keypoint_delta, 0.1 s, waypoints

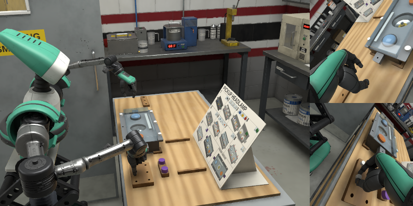R -105 727 1002, 2 100 1, -12 -1 99, 3, tips 15 33 124, 16 59 126, 6 44 69, -10 40 61, -21 40 55. L -165 637 1582, 1 100 0, -94 1 34, 22, tips 15 -21 124, 15 -73 125, 6 -43 74, -10 -40 66, -21 -39 59. Base. Camera 773, -1 40 92, 100 3 0

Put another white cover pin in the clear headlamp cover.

R500500500500500504501500495t501509497i501491497m500500498r500500498l501501499 L500500500496500501505500498t500500500i500500500m500500500r500500500l500500500 B500500500
